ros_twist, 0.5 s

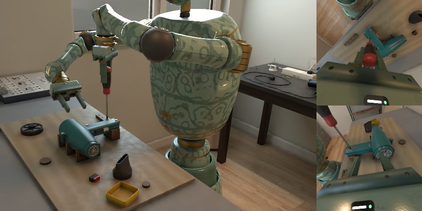R 472 -158 119, 0 91 -42, 100 1 1, 56. L 391 -67 244, 1 0 -100, 79 61 1, 29. Base. Camera 926 902 586, -58 -72 -37, -79 61 4

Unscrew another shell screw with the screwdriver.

right_twist: {linear: {x: 0.000, y: 0.000, z: 0.000}, angular: {x: 0.00, y: 0.00, z: 0.00}}
right_gripper: {position: 0.056}
left_twist: {linear: {x: 0.002, y: 0.003, z: -0.002}, angular: {x: -0.01, y: 0.00, z: 2.24}}
left_gripper: {position: 0.001}
cmd_vel: {linear: {x: 0.000, y: 0.000}, angular: {z: 0.000}}
